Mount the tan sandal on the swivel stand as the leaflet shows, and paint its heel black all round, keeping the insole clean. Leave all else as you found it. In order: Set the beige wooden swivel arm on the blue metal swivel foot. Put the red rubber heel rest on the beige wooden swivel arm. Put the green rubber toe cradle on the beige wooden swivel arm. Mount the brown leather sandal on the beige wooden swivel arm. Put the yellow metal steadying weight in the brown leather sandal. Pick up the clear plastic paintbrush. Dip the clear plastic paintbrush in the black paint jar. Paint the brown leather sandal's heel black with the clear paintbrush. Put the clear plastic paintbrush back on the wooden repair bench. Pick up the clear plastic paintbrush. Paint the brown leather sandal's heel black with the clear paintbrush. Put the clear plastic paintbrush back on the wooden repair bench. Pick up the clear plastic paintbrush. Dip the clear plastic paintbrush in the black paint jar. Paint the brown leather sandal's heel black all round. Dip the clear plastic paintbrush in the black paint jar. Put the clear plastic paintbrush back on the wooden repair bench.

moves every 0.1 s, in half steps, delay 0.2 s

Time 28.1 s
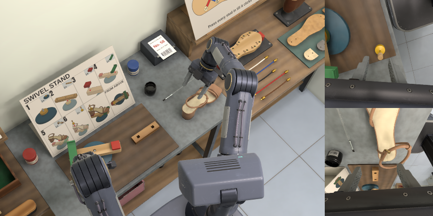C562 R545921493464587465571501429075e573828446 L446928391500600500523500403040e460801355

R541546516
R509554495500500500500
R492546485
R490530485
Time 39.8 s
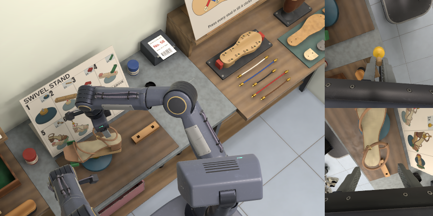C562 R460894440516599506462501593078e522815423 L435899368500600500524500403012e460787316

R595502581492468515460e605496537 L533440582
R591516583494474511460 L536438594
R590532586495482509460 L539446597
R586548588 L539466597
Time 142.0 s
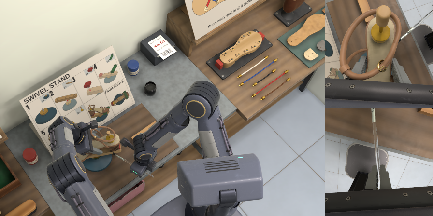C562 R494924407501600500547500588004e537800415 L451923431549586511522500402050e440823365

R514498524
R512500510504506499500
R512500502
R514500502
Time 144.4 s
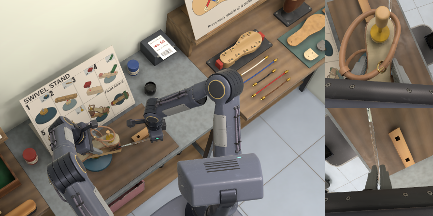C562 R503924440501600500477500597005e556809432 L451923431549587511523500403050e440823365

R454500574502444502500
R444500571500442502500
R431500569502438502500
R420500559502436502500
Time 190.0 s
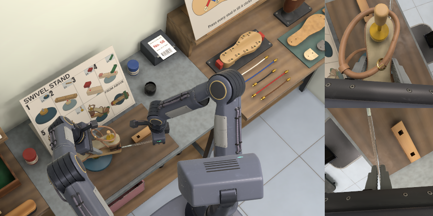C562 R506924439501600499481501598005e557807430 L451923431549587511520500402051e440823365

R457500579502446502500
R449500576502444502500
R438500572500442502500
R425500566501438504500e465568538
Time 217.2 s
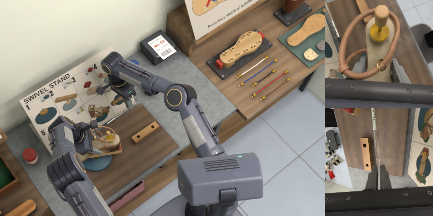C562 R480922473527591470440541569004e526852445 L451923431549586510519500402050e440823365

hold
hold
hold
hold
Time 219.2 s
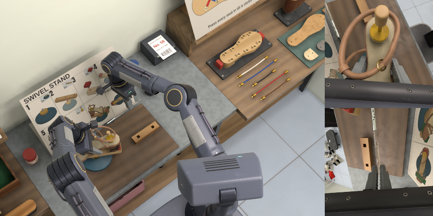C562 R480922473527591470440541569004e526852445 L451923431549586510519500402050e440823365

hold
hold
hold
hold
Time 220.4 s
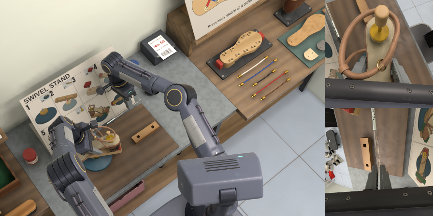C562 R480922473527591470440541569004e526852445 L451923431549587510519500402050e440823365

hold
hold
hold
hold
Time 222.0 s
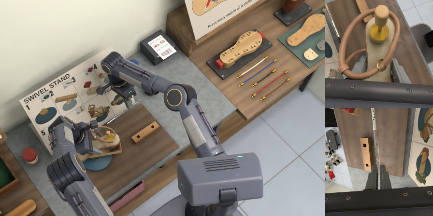C562 R480922473527591470440541569004e526852445 L451923431549587510519500402050e440823365

hold
hold
hold
hold
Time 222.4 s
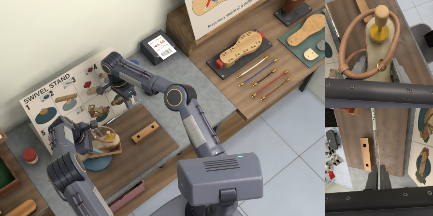C562 R480922473527591470440541569004e526852445 L451923431549587510519500402050e440823365

hold
hold
hold
hold
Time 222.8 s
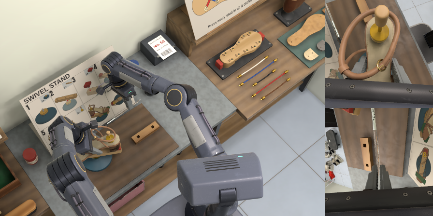C562 R480922473527591470440541569004e526852445 L451923431549587510519500402050e440823365

hold
hold
L502496498
L504494499
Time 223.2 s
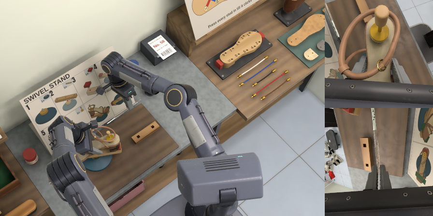C562 R480922473527591470440541569004e526852445 L451923431549587510519500402050e440823365

L506494501
R501498496 L510496500
L510498500
L510498500
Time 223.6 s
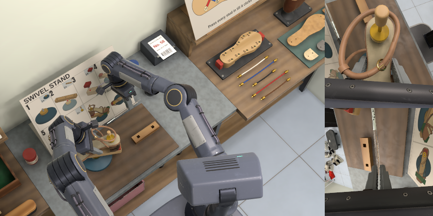C562 R480922473527591470440541569004e526852445 L452923431549587510519500402050e440823366

L506498501
L504500499500500500520
hold
hold
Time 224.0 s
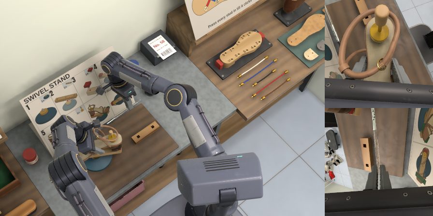C562 R480922473527591470440541569004e526851445 L454923431549587510519500402050e441823366

hold
hold
hold
hold
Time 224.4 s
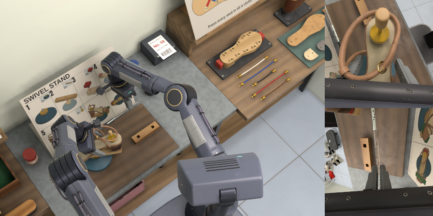C562 R480922473527591470440541569004e526852445 L454923431549587510519500402070e441823366

L497500496
L493500495
L489498496
L489498496
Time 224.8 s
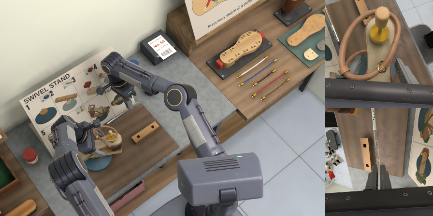C562 R480922473527591470440541569004e526852445 L453923431549587510519500402070e441823366

hold
hold
L501498496500500500463
hold
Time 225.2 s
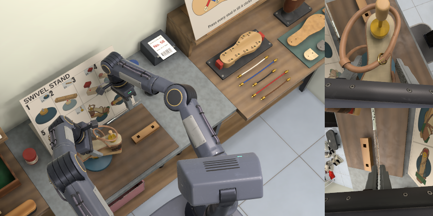C562 R480922473527591470440541569004e526852445 L451923431549587510519500402070e440823366

L500498498
hold
hold
hold
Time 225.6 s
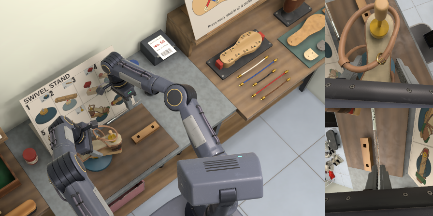C562 R480922473527591470440541569004e526852445 L451923430549587510519500402070e440823366

hold
hold
hold
hold
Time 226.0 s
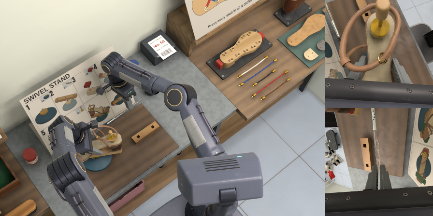C562 R480922473527591470440541569004e526852445 L451923431549587510519500402053e440823366

hold
hold
hold
hold
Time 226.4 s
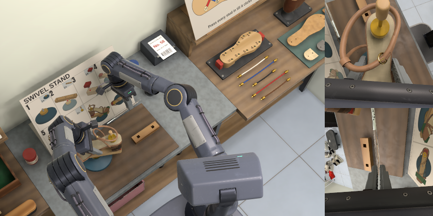C562 R480922473527591470440541569004e526852445 L451923431549587510519500402053e440823366

hold
hold
hold
R502498488511500508500
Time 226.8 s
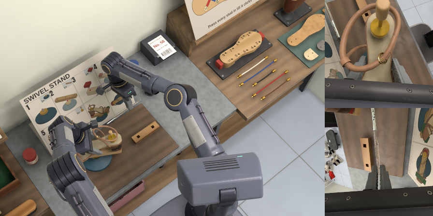C562 R480922473527591470440541569004e526852445 L451923431549587510519500402053e440823366

R504498475521498519500
R507494469526498524500
R507494469524498523500
R506494471526498522500
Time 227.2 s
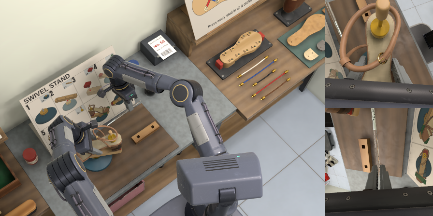C562 R480923471522595477437531571004e533844446 L451923431549587510519500402053e440823366

R507496469526496524500
R515498467519496521500
R525498464510498511500
R526498474
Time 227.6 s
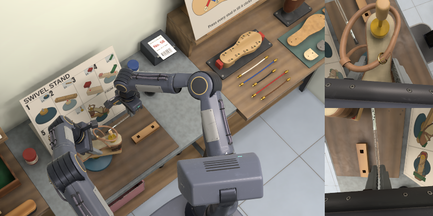C562 R481922465505600496433506574004e546829445 L451923431549587510519500402053e440823366

R520500485
R517502493
R518500499
R520500501
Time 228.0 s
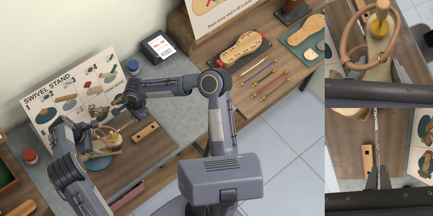C562 R485922460499600501434499575005e551823443 L452923430549587509518500402053e440823366

R520500499
R525500490500502498500
R533500477500516498500
R544500455498536500500
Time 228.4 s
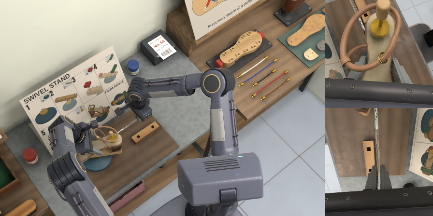C562 R488922461500600501434499575005e554823443 L452923430549586509518500402053e440823366

R554502431498558498500e524462474
R534498456498542498500
R492494526498494498500
R471492551498466498500
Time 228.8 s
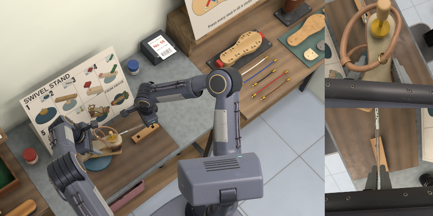C562 R497922453500600501457499590005e558816439 L452923430549587509518500402053e440823366

R492498511
R514498470502502500500
R522498456502520500500
R525498450498530500500
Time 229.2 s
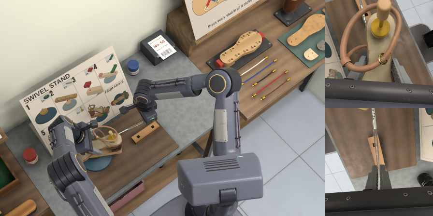C562 R495922457501600500450501587004e558819440 L451923430549587509519499402053e440823366

R526500444498538500500
R525500436498544498500
R522500428498548498500
R515500425498550498500
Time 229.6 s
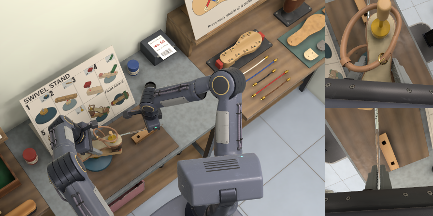C562 R500922448500600501472499596005e559813436 L452923430549587509518500402053e440823366

R506500420498552500500e482478476
R497500415498556500500e474480476
R489498415500558500500e464482473
R479500414500558500500
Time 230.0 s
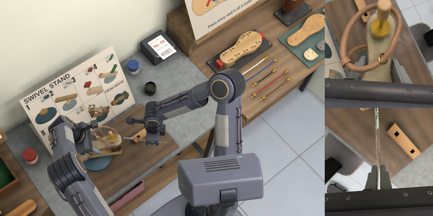C562 R503922434500600500511500599005e557807430 L451923430549587509518500402053e440823366

R469500414498562500500
R455500416498564500500
R443500419498566500500
R461498439500548502500
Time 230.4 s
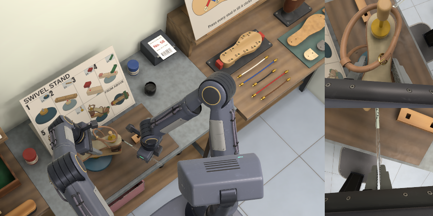C562 R499922417501600501554499584005e547802423 L451923430549587509519500402053e440823366

R507498465498514502500
R526498486498478502500
R513498494500452500500
R490498512500436500500
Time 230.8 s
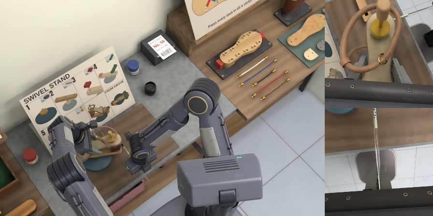C562 R493922405501600500579500562004e538801417 L451923430549587510519500402053e440823366

R481498547500432500500
R490496566500448500500
R507498562500472500500
R516498538
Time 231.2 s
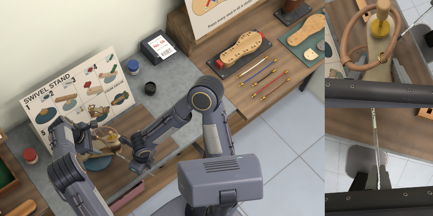C562 R493922409501600500547500588004e541803422 L451923430549586510519500402053e440823366

R513498518
R511500508
R513500504
R517500504
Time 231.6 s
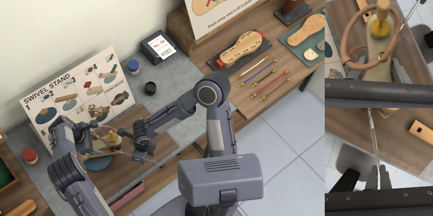C562 R494922418500600499534501594005e546805426 L452923431549587510520500402053e440823366

R519500503
R517500504
R517500504
R520500515502498500500
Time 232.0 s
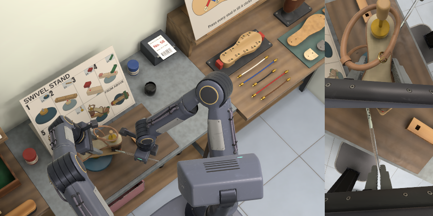C562 R496922418500600499533501594005e547804426 L451923431549586510520500402053e440823366

R523500535502480500500
R525500559502460500500e540516526
R520500580502444500500
R513498545502464500500
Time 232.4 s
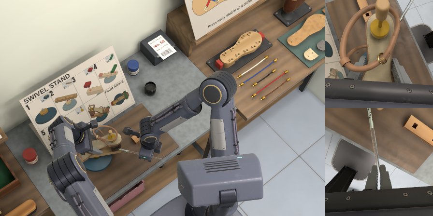C562 R499922420500600499529501596005e551804426 L451923431549587510521500402053e440823366

R502494461502512500500
R496492436502534502500
R497494480502522500500
R501498532500500500500
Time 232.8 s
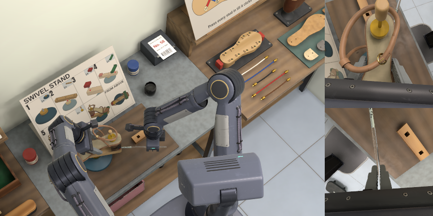C562 R503922428501600500505500600004e555806429 L451923431549587510520500402052e440823365

R505500548498482500500
R505500550500470500500
R504500556502462500500
R502500564502456500500
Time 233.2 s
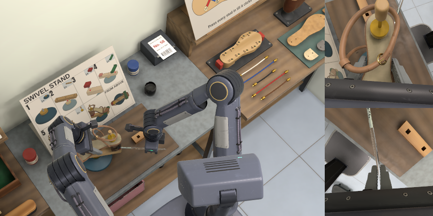C562 R502921429501600499506501600005e556806429 L451923431549587510521500402052e440823365

R492500570502454502500
R485500573502450502500
R476498572502448502500
R468498571502446502500
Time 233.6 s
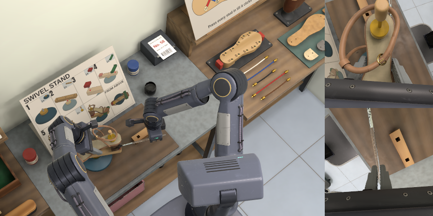C562 R502922441501600500472501596005e560811434 L451923431549587510521500402052e440823365

R458500573502442502500e488554538
R448500571502440502500
R441500563500440502500
R427498555502436502500
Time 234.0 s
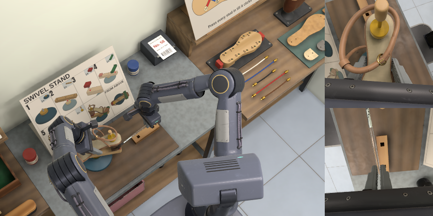C562 R496922456501600500434501576005e559820441 L451923431549587510521500402052e440823365

R414498545500432502500
R441498537502452502500
R494500529502486502500
R536498527497526492500
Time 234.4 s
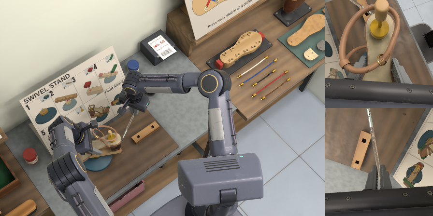C562 R482922468501600500406501535005e550831447 L451923431549587510520500402052e440823365

R552498525485562470500
R531500516476572459500
R492500501474560461500
R468498489475544467500
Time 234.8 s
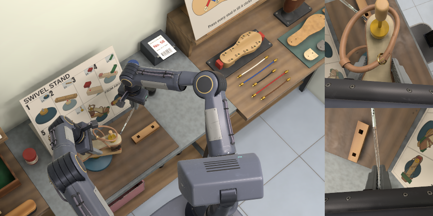C562 R486922475509599495412511547004e547835448 L451923431549587510519500402052e440823365

R472498486481526479500
R488498490490512489500
hold
hold
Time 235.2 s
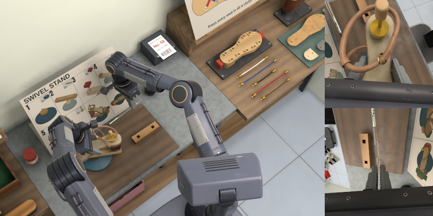C562 R482922474526592471439539569004e529849446 L451923431549586510519500402052e440823365

hold
R500494488512498510500
R498488474523498521500e566430510
R499480468528498524500
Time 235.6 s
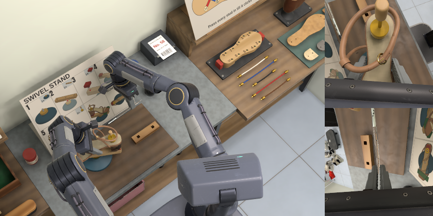C562 R482922474527591470440541569004e527850446 L451923431549587510519500402052e440823365

R499482468526498524500
R501488469526496526500
R507494467526496526500
R519496465517496516500 L502500498
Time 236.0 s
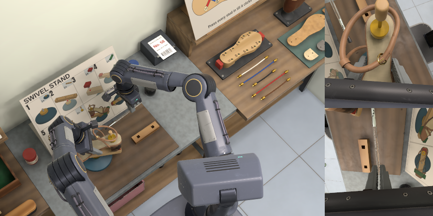C562 R481920469513598488435518574004e541834446 L451923431549587510519500402052e440823365

R529498465
R525500478
R519500489
R518500497
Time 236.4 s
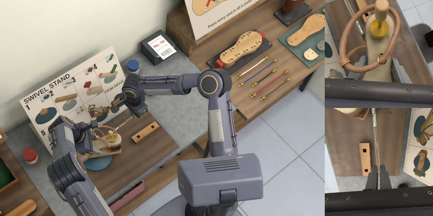C562 R485919462500600501432499574004e552823442 L451923431549587510519500402052e440823365

R520500501
R520500501500496498500
R520502497
R528502486498508498500
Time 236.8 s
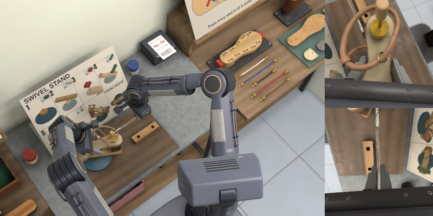C562 R488919462500600501433499574005e554822442 L452923431549586510518500402052e440823365

R540502470498524498500
R552500444500546498500
R552500428498558498500e524460472
R517496479498524498500e510494497
